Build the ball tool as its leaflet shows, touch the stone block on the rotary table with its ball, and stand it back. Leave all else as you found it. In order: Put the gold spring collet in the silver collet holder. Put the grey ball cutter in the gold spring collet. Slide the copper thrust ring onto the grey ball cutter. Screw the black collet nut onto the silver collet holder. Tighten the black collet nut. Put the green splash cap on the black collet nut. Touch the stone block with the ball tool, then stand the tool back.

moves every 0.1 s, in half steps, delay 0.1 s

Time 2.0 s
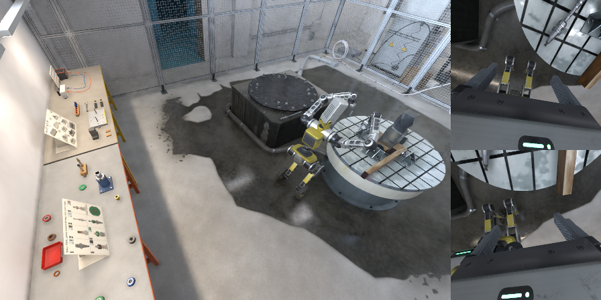C547 R848840626500600500557500418110e823818567 L835841713500600500557500418110e779819744

hold
R500498500 L500498500
R500490500e500490500 L500490500e500490500
R500482500e500480500 L500480500e500480500
R500472500e500472500 L500472500e500472500
R500464500e500466500 L500466500e500466500
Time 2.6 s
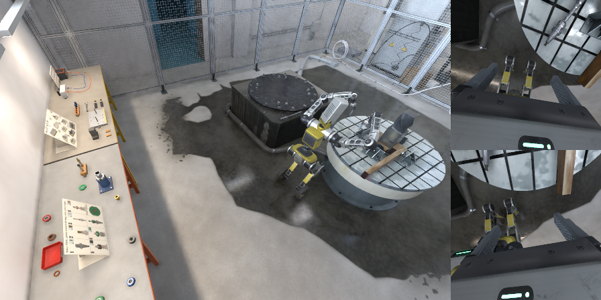C547 R848837626500600500557500418110e823814567 L835838713500600500557500418110e779815744

R500456500e500458503 L500456500e500460497
R500450500e498454504 L500448500e501456494
R500454500e500456503 L500454500e500456497
R500458500e500458500 L500458500e500458500
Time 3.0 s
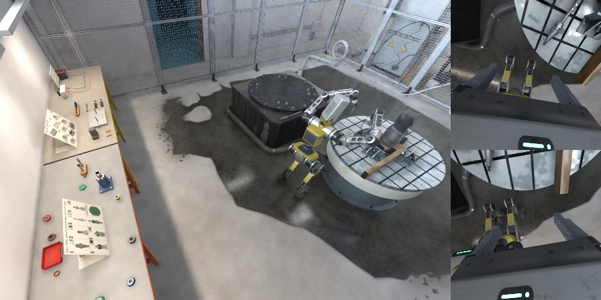C547 R848826626500600500557500418110e823805568 L835827713500600500557500418110e779806743

R500460500e500458500 L500460500e500458500
R500458500e500458500 L500458500e500458500
R500458500e500458500 L500458500e500458500
R500460500e502460499 L500460500e501460502
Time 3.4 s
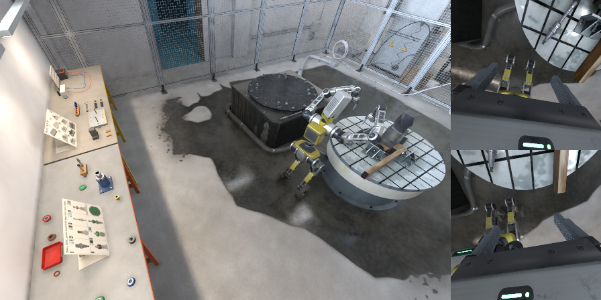C547 R848817626500600500557500418110e822795568 L835818713500600500557500418110e779797743

R500460500e500458500 L500460500e500458500
R500460500e500458500 L500460500e498458501
R500458500e500458500 L500458500e500458500
R500458500e500460500 L500460500e500460500
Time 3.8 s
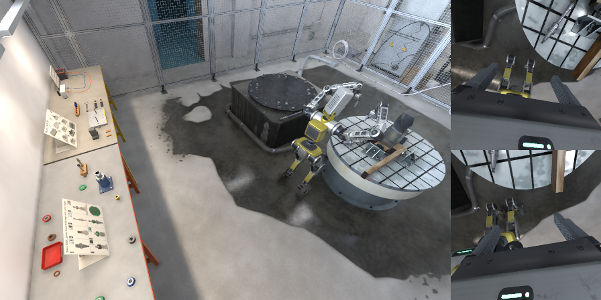C547 R848808626500600500557500418110e823786567 L835809713500600500557500418110e779788743

R500460500e500460500 L500462500e500460500
R500460500e500460500 L500458500e500460500
R500460500e500460500 L500458500e500460500
R500460500e500460500 L500460500e500460500
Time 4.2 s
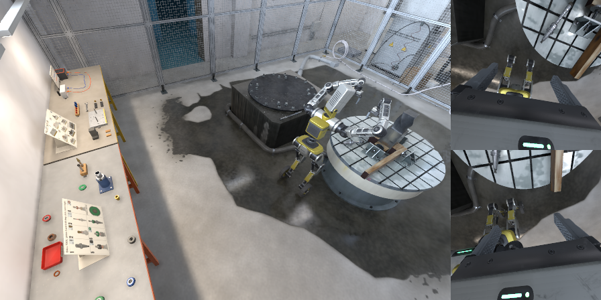C547 R848800626500600500557500418110e823778568 L835801713500600500557500418110e779779743

R500462500e500460500 L500462500e501460502
R500458500e500458500 L500458500e500458500
R500458500e500458500 L500458500e500458500
R500458500e500458500 L500458500e500458500
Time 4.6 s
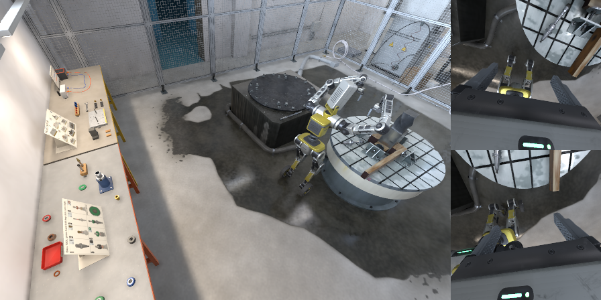C547 R848791626500600500557500418110e823769568 L835792713500600500557500418110e779770743

R500458500e500458500 L500460500e500458500
R500460500e500460500 L500460500e500460500
R500462500e502462499 L500462500e500460500
R500462500e502462499 L500462500e500460500
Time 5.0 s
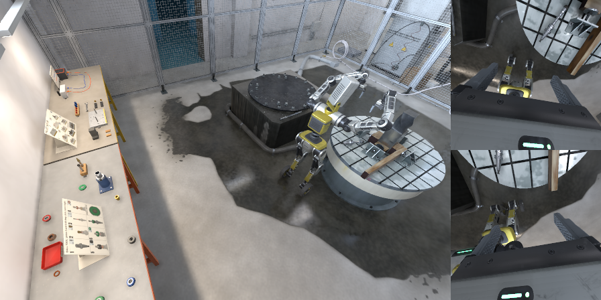C547 R848781626500600500557500418110e823760567 L835782713500600500557500418110e779761743

R500464500e500462497 L500464500e500462503
R500472500e502464496 L500470500e500464507
R500480500e502476496 L500480500e500474507
R500490500 L500490500
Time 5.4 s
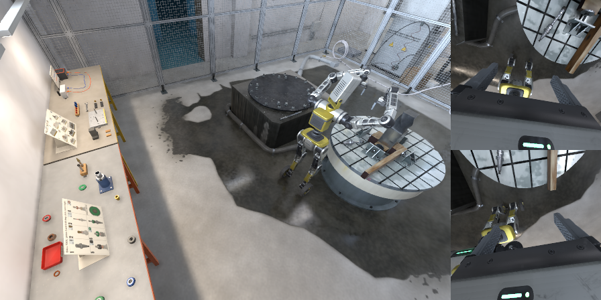C547 R848775626500600499557499418110e823753567 L835776713500600500557500418110e779754744

hold
hold
L500498500
hold
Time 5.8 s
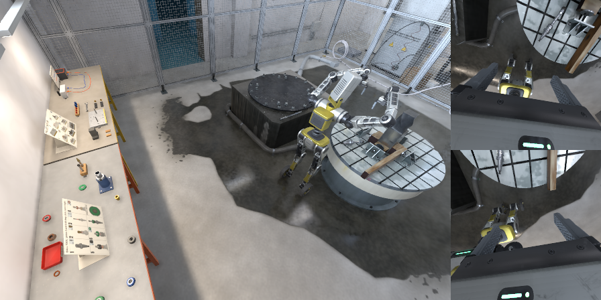C547 R848775626500600500557500418110e823753567 L835776713500600500557500418110e779754744

hold
B499500502
B495500506
B490500513
B486500520
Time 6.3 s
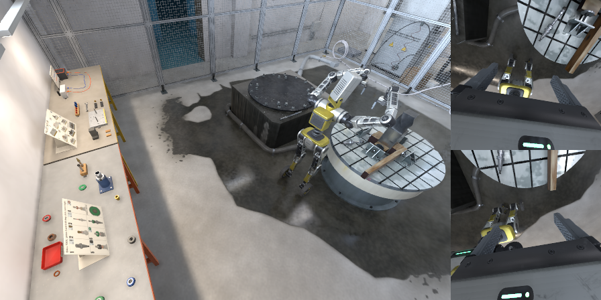C547 R846775627500600500559500419110e823753567 L831776714500600500559500419110e776754744

B481499527
B476499533
R500498500 B472499539
L497498500 B468499545
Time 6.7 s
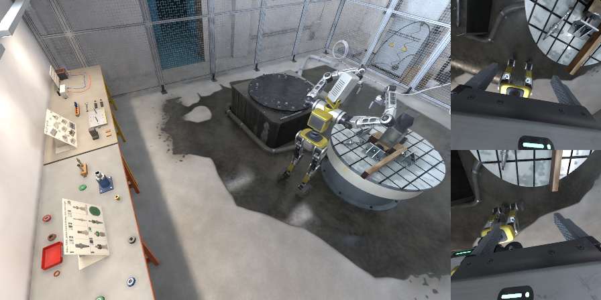C547 R841775630500600499567500426110e823753569 L816776715500600500567500426110e760754740

R498500501 B464498551
L498500501 B460498556
B457498561
B454497565
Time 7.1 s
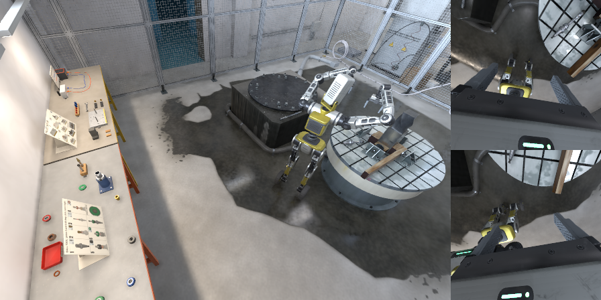C547 R830775635500600499579500439110e824753571 L791776715500600500579500439110e732754729

B451497569
R500500500 B448497573
B445496577
B443496580
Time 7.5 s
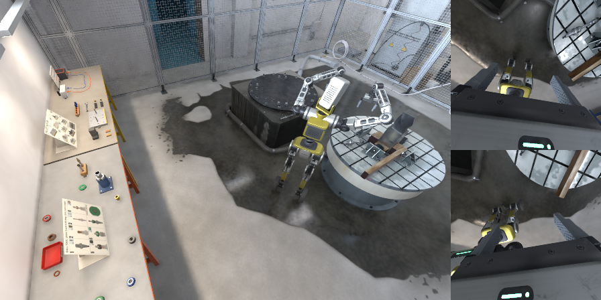C547 R815775638500600499591499458110e824752574 L760776707500600500591500458110e700754709

B442496582
B441495583
B440495584
R502500499 B440495585
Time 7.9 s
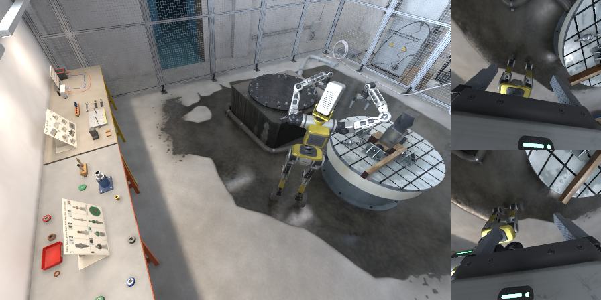C547 R801775638500600499598499478110e823752578 L732776693500600500598500478110e670754677

B440495585
L500500500 B440495585
B440496584
B441496583
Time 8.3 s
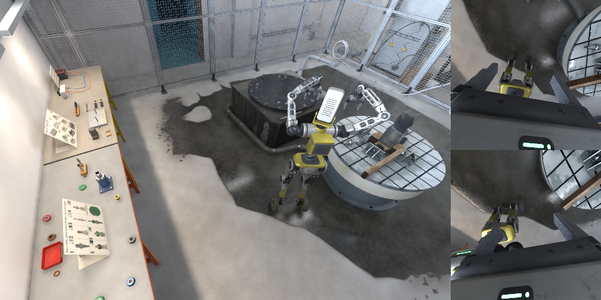C547 R782775633501600500600499507110e821752581 L701776666500600500600500507110e647754639

B443496581
B445496578
B447496575
B449496572
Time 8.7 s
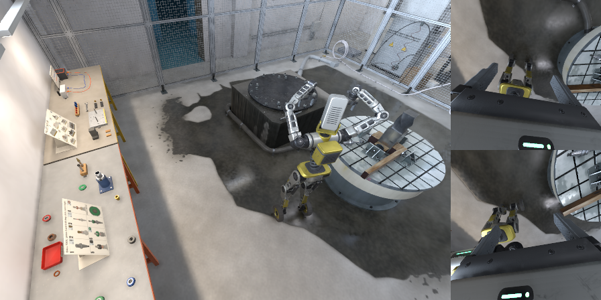C547 R769775625501600500595499530110e819752584 L682776638500600500595500530110e636754599

B451497568
B454498564
B458498559
R501500502 B462498554
